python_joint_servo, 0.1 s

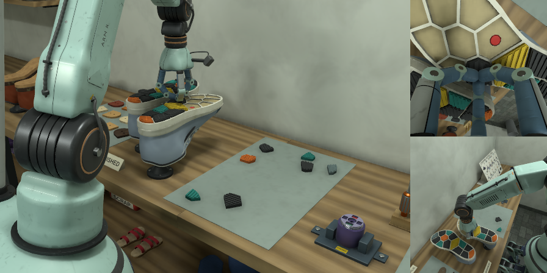R joints -28 12 103 -6 57 -153, 391 208 171, -1 0 -100, -100 -6 1, 0, tips 0 -8 133, 7 3 133, -7 4 133. Torso joints 184. Base. Camera -301 -620 542, 63 66 -41, 72 -70 0
arm.servo_j([-0.490, 0.201, 1.792, -0.101, 0.990, -2.667])
arm.gripper.move(0.000)
arm.move_thumb(0.000, -0.008, 0.133)
arm.move_index(0.007, 0.003, 0.133)
arm.move_middle(-0.007, 0.004, 0.133)
torso.move(0.184)
base.move(0.000, 0.000, 0.000)

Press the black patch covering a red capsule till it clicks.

arm.servo_j([-0.489, 0.218, 1.805, -0.103, 0.962, -2.664])
arm.move_thumb(0.000, -0.005, 0.131)
arm.move_index(0.003, 0.001, 0.130)
arm.move_middle(-0.003, 0.002, 0.130)
